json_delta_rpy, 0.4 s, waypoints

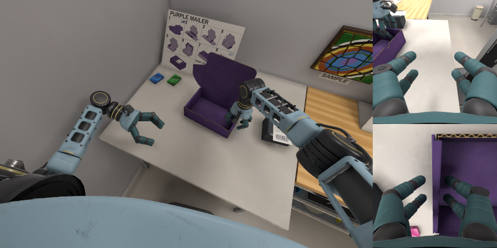R 563 -116 867, 0 -1 -100, 32 95 -1, 29, tips 19 -23 131, 19 23 131, -19 23 131, -19 -23 131. L 373 199 970, -15 -92 -37, -99 16 0, 62, tips 19 40 131, 19 -38 131, -19 -39 132, -19 39 132. Base. Head 13 59. Camera 120 17 1515, 50 12 -86, 23 -97 0

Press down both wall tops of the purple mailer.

{"right": {"position": {"x": 0.0, "y": 0.0, "z": 30.0}, "rotation": {"roll": 0.0, "pitch": 0.0, "yaw": 0.7}, "grip": 0.53, "thumb": {"thumb_x": 0.0, "thumb_y": -16.0, "thumb_z": 0.0}, "index": {"index_x": 0.0, "index_y": 16.0, "index_z": 0.0}, "middle": {"middle_x": 0.0, "middle_y": 16.0, "middle_z": 0.0}, "ring": {"ring_x": 0.0, "ring_y": -16.0, "ring_z": 0.0}}, "left": {"position": {"x": 0.3, "y": 0.3, "z": 0.5}, "rotation": {"roll": -0.1, "pitch": 0.0, "yaw": 0.7}, "grip": 0.56, "thumb": {"thumb_x": 0.0, "thumb_y": -0.2, "thumb_z": 0.0}, "index": {"index_x": 0.0, "index_y": -0.3, "index_z": 0.0}, "ring": {"ring_x": 0.0, "ring_y": 0.2, "ring_z": 0.0}}, "base": {"forward": 0.7, "left": 0.1, "turn_left": 0.0}}
